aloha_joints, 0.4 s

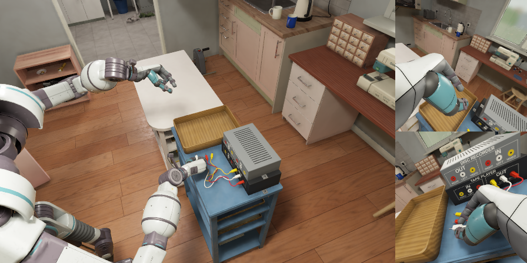R joints 43 25 -66 98 -4 -43 121, 671 141 63, 25 78 -58, 94 -33 -4, 0, tips 22 44 152, 24 73 154, 9 56 79. L joints 41 59 -19 135 33 -86 112, 630 290 440, 56 -47 -68, -64 -77 0, 9, tips 21 -38 153, 23 -79 155, 9 -55 93. Torso joints 555. Base. Camera 455 -670 1113, 20 68 -71, 93 -35 -7
[0.709, 1.034, -0.325, 2.363, 0.574, -1.496, 1.952, 0.07, 0.021, -0.038, 0.153, 0.023, -0.079, 0.155, 0.009, -0.055, 0.093, 0.756, 0.436, -1.155, 1.715, -0.073, -0.747, 2.120, 0.00, 0.022, 0.044, 0.152, 0.024, 0.073, 0.154, 0.009, 0.056, 0.079, 0.555, 0.000, 0.000, 0.000]

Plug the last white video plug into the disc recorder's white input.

[0.709, 1.034, -0.326, 2.363, 0.573, -1.497, 1.952, 0.08, 0.021, -0.038, 0.153, 0.023, -0.079, 0.155, 0.009, -0.055, 0.093, 0.681, 0.390, -1.036, 1.824, -0.238, -1.077, 2.240, 0.00, 0.024, 0.057, 0.148, 0.026, 0.059, 0.150, 0.009, 0.056, 0.079, 0.555, 0.000, 0.000, 0.000]
